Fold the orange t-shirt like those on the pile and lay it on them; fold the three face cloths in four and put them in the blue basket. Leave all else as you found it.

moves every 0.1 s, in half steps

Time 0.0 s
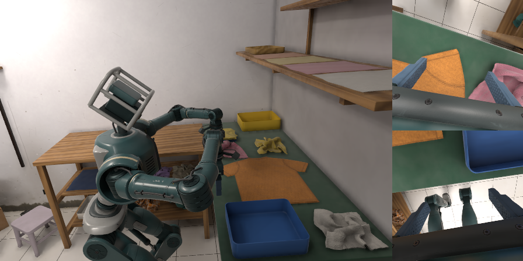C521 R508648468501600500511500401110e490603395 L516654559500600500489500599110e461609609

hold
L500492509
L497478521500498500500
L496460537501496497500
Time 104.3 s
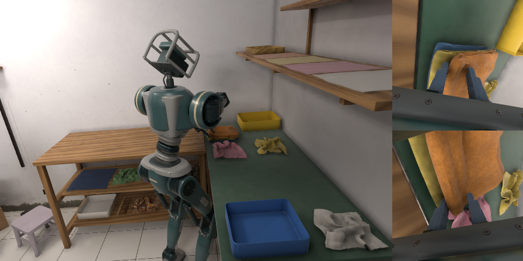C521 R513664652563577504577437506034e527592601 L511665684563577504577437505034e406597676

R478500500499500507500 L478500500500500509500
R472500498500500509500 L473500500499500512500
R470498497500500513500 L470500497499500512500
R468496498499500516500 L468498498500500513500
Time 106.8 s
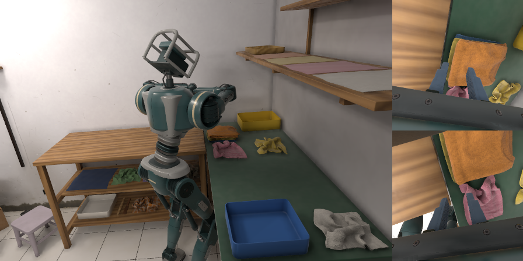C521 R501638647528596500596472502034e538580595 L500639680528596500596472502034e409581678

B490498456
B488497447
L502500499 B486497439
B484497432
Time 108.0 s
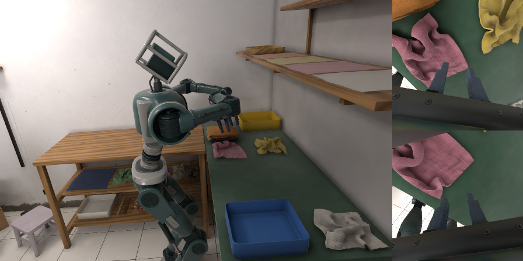C521 R532638592523596485581472448034e532580526 L549639618523596485581473448034e474581668

B489497450
B491498460
B493499470
B495499481
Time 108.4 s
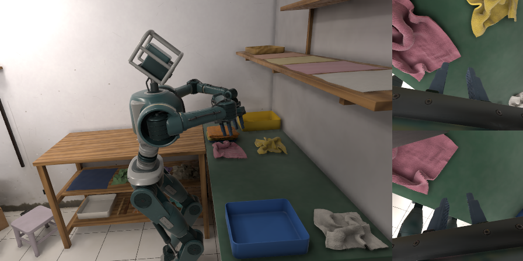C521 R534638577521596482573472438034e526580513 L555639601521596482573473437034e487581660

B498499492
hold
hold
hold
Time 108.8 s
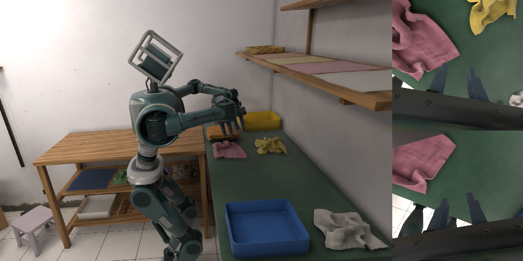C521 R534638576521596481573472437034e525580511 L555639600521596482573472437034e488581659

hold
hold
R496504502503506501500 L501508497503506501500
R492508506505512502500 L502516495505512502500
R486512509509520505500 L500522491506516504500
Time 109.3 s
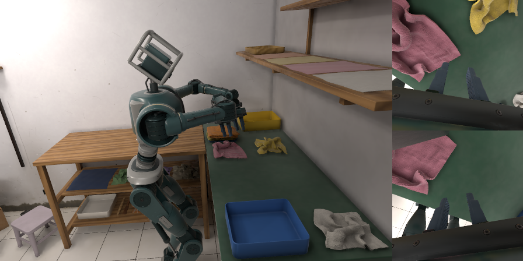C521 R533639577519596482570474434034e525581511 L555640600519597483570474433034e489581659

R483514510509524505503 L501528488508520503500
R483514510509526505500 L501530488508524503500
R482514513512526506500 L501530488508524503503
R484514512512526506500 L501530488509522505500
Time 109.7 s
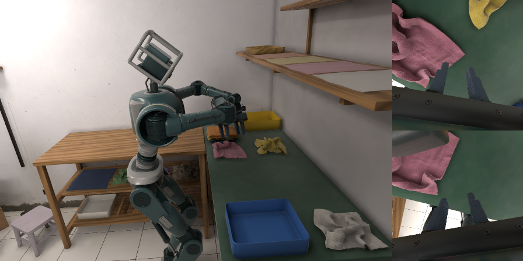C521 R530641579514598486559480421037e525584511 L555646598514598485560479423034e493583655

R483514510512526506500 L503530488511524504500
R483514510512526506500 L502530490510524502500
R482514513511524504500 L502530490508522503500
R482514513511524504500 L501530488509522505500
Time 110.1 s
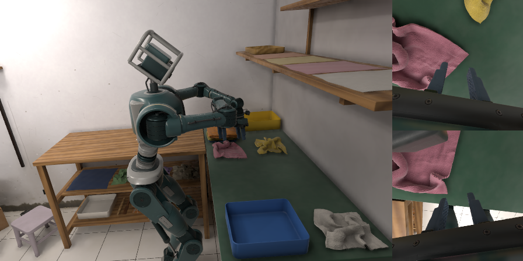C521 R526645582507600493541491409037e525588510 L556653595509599491544488411037e498585651

R482514513512526506503 L501530488509522505500
R485514511510526506500 L503530488508524503500
R485514511511526504500 L504530489508524503500
R484514512511526504500 L502528490510522502500e520502477
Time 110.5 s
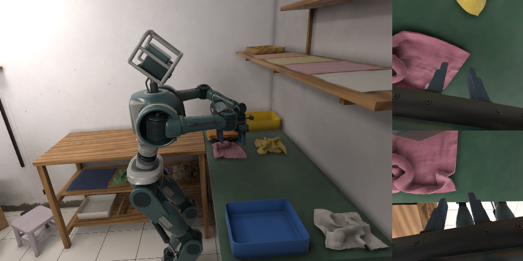C521 R522648585503600500522500402040e526591509 L557660593505600496528495404037e503588646

R484514512512524506500 L501528488510522502503
R485520511509522505500 L504528489508524503500
R487530511506518504500 L502530490509524505500
R492548511505510502500 L502532490509522505500
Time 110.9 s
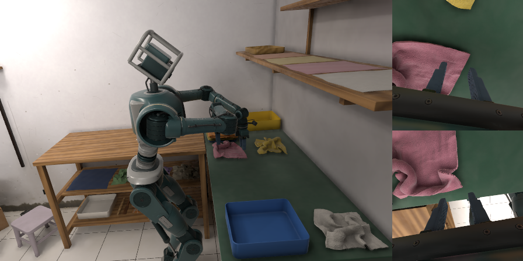C521 R519652587500600507505507400040e525596508 L557666590502600502510502401040e507589641

R495560509 L501530488508522503500
R498554505500500500500 L503524492508518503500
R497540504 L502516495505514502500
R499520503 L500508496503508501500
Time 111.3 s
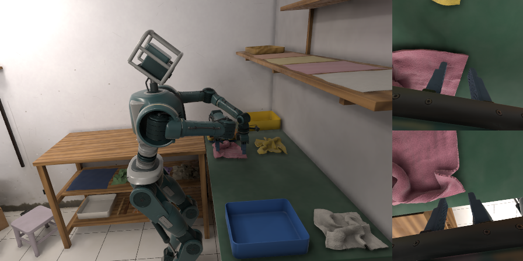C521 R518664589500600508504508400040e524601509 L558672588500600508496508400040e510591636

R500506500
L500500500
hold
R502502499
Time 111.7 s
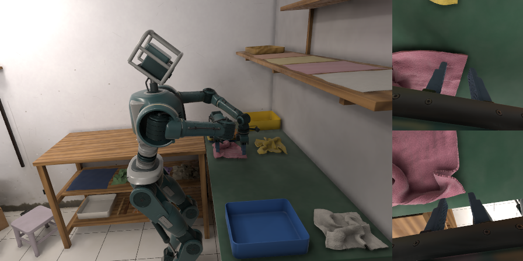C521 R518664589500600508504508400040e524602509 L557672588500600508495508400040e510592636

R500506500 L500502500
R500512500 L500506500
R500518500 L501510502
R500524500 L501512502
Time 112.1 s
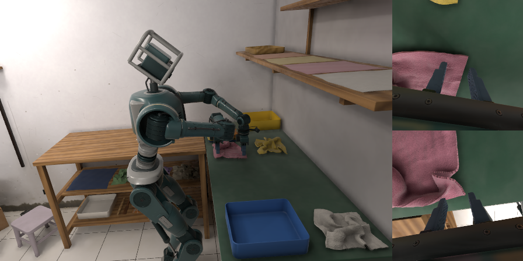C521 R518668589500600508504508400040e523603509 L558673588500600508495508400040e510592636

R498526501 L501512502
R499524503 L501512502
R501524502 L501512502
R500524500 L501512502
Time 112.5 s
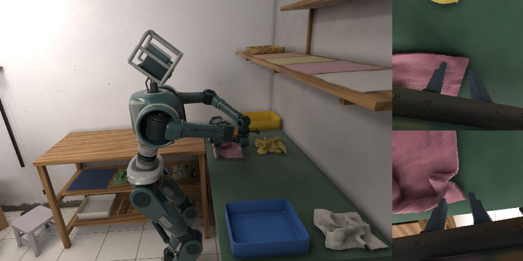C521 R518673589500600508504508400040e522605510 L558676589500600508495508400040e510594635

R500520500 L503508501
R498514501 L502506499499498498500
R498508501
hold
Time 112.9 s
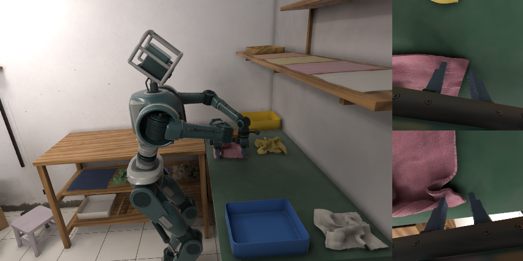C521 R518676589500600508504508400040e522607510 L558677589501600508496508400040e510595635

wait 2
R500502500 L500502500
R500506500 L498506501
R500510500 L498508501501502502500
R498510501 L498508501
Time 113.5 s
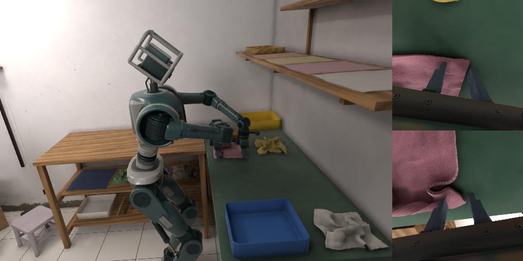C521 R518677589500600508504508400040e521608511 L558678589500600508495508400040e510595635

R497508499 L500506500
hold
R502502499
hold
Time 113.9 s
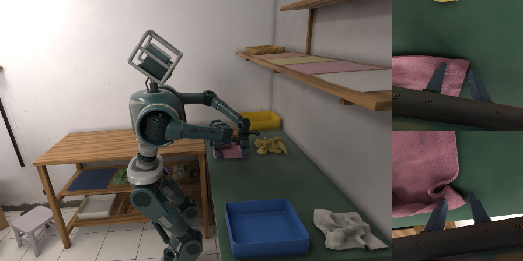C521 R518678589500600508504508400040e521608511 L558679589500600508495508400040e510595635

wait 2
R500502500 L500502500
R500504500 L500504500
L500506500
R500504500 L501506502
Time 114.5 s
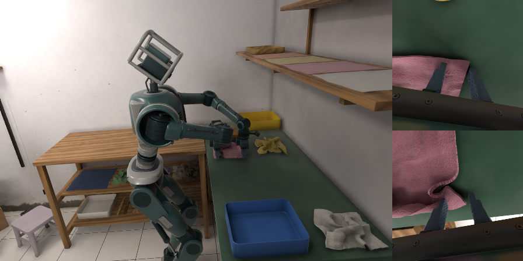C521 R518678589500600508504508400040e521608511 L558680589500600508495508400040e510596635

L501508502
R502506499 L500508500
L500508500
hold
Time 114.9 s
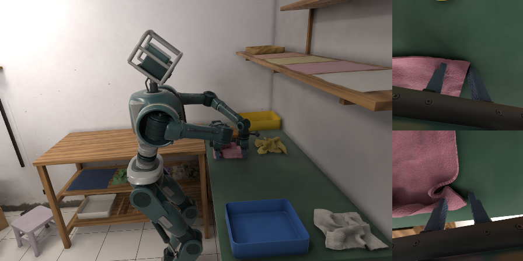C521 R518678589500600509504509400040e521608511 L558680589500600508495508400040e510596634

hold
hold
R502506499 L500506500
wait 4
R502506499498500501496 L501506502500500500494
R501506502
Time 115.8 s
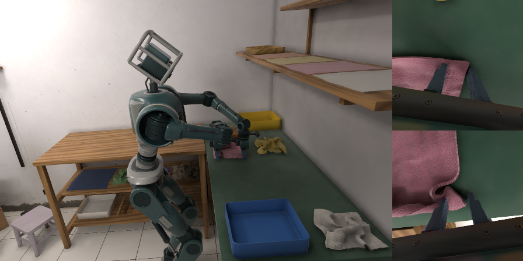C521 R518679589499600509504509400036e521609511 L558680589500600508495508400035e510596634

R501506502497502499495 L500506504500500500491
L500506504500500500496
R502506499498500501494 L500506504500500500497
R501506502
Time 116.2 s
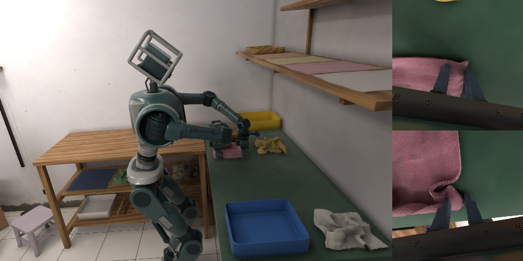C521 R518679590499600509504509400026e520609511 L558680590500600508495508400026e510596635

R501506502498500501496 L500506504500500500497
R501506502 L500508504
R501506502497502499496 L500508504500500500495
L501506506
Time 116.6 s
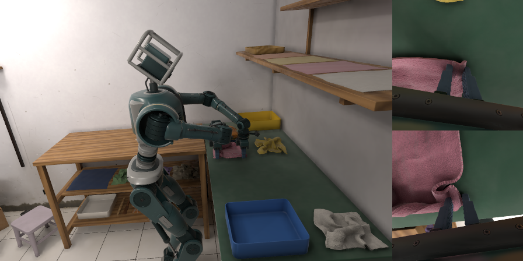C521 R518679591500600508504508400019e520609512 L558680591501600509495509401019e510596635

R503506501498500501496 L499506503498500501496
R502506504 L500506504
R501506502498500501495 L499508503498500501496
R502506504 L500508504
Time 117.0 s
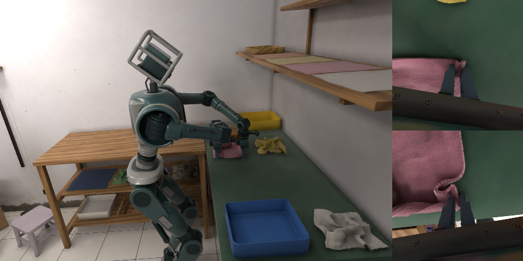C521 R517679592499600509504509400011e520609513 L558680592501600508495509400011e510596636

R503508501497502499495 L499506503500500500494
R502506504499502498495 L500506504500500500495
R502506504 L500508504
hold
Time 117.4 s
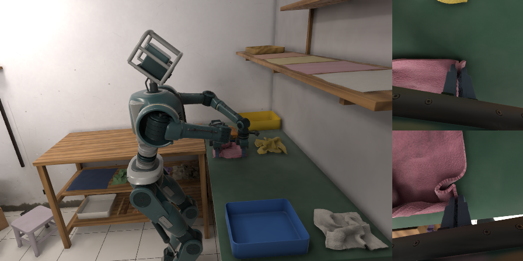C521 R517679592500600508504508400003e519609514 L558680592501600508495508400006e509596636

hold
L500508504500500500490
hold
hold
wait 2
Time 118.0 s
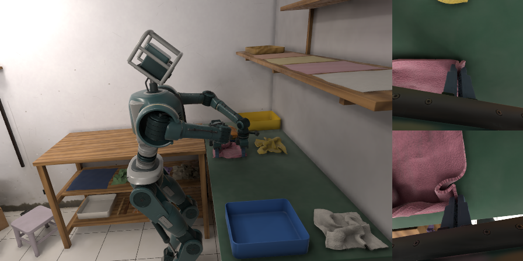C521 R517679592500600508504508400003e519609514 L558680592501600508495508400005e509596636

R502496499501502502500 L501494502499494503500
R502482495499506503500 L504480498499488503500
R503466488 L505462493498490501500
R501450484500500500500 L505448487500494500500
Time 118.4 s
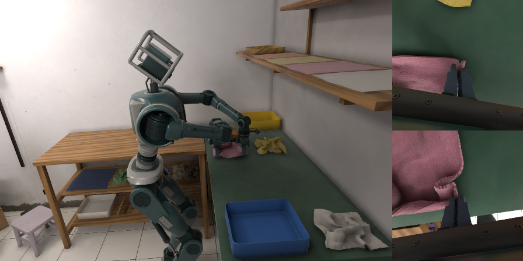C521 R518675591499600507501508400003e521607513 L559676592499600508501508400005e509594637

R500444487500498500500 L507444488
R499444489 L511444490498498501500
R498444492498498501500 L510444493
R499442494 L511442495497500499500
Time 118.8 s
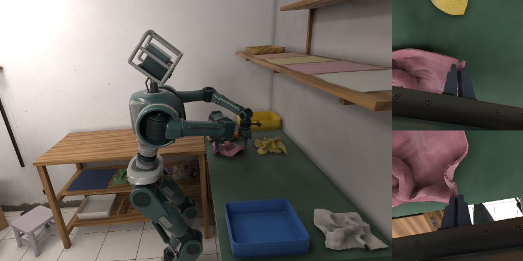C521 R518662588499600507503507400003e524600509 L561663590499600507502507400005e510589637

R500442496497500499500 L511442495497500499500e501470502
R497444495496500500500 L511444495e502470499
R497444495 L511444495496500502500e504474498
R497442495497500499500e503482501 L511444495e501474497
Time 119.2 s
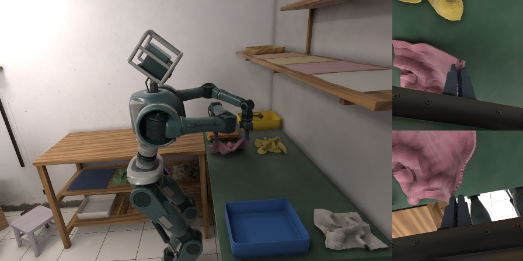C521 R517650587499600505503505400003e525593509 L563651588499600505502505400005e510583637

R498444496e503472505 L510444497497500499500
R497444499498500501500e502464508 L508442498497500499500
R499442503498500501500e500468504 L505442502
R501444502496500502500 L506444504498498501500
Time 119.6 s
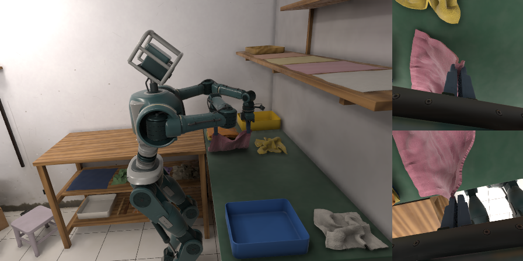C521 R517637587499600504503504400003e526587510 L565638588499600504502504400005e510577637

R501444502 L508444503
R499442503497500499500 L505444502498500501500
R499442503 L505442502497500499500
R499444503e495456507 L505442502497500499500
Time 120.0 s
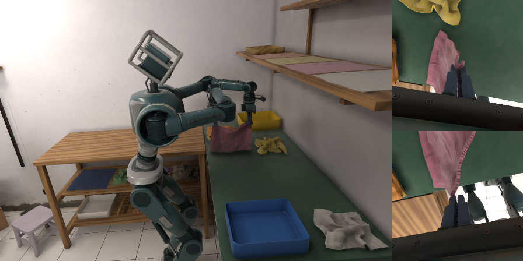C521 R517624587499600502503502400003e525580512 L566626589500600502502502400004e510573636

R499444503498500501500e493446503 L505444502
R499444503e489442510 L505446502498500501500
R499454503497500499500e488448503 L505456502
R499470503e491466504 L504468503497500499500
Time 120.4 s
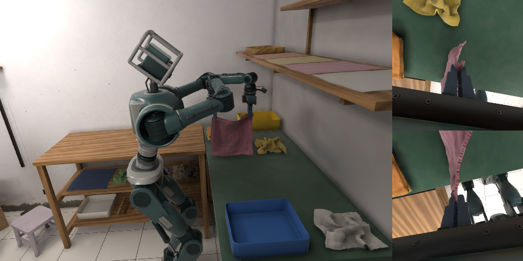C521 R516613588499600500503500400003e523568513 L567614589499600501502501400004e510568635

R500484500 L503484501
L500496500
hold
L500500500
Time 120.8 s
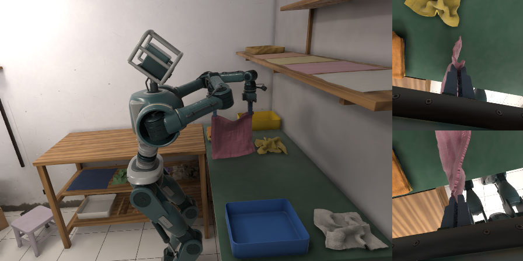C521 R516611588500600500503500400003e522566513 L567612589500600500502500400004e509567635

hold
hold
hold
hold
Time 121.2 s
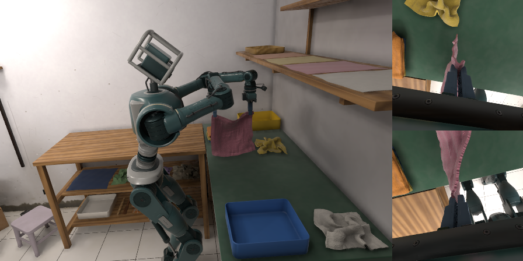C521 R516611588500600500503500400003e522567513 L567612589500600500502500400004e509567635

hold
hold
hold
hold
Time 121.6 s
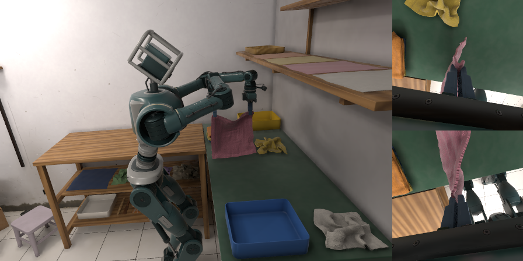C521 R516611588500600500503500400003e522567513 L567612589500600500502500400004e509567635

hold
hold
hold
hold
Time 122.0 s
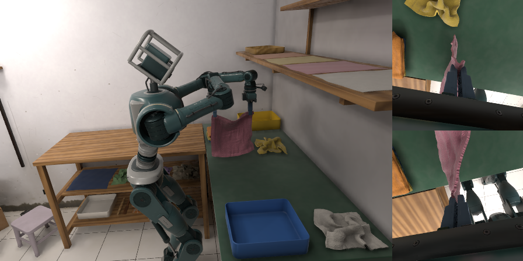C521 R516611588500600500503500400003e522567513 L567612589500600500502500400004e509567635

hold
hold
hold
hold
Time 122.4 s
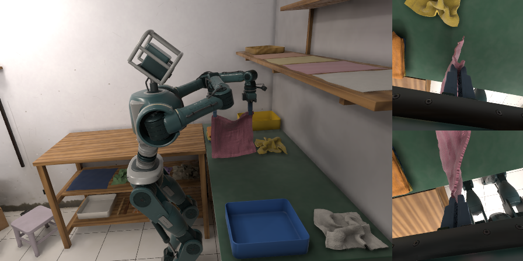C521 R516611588500600500503500400003e522567513 L567612589500600500502500400004e509567635

hold
hold
hold
hold
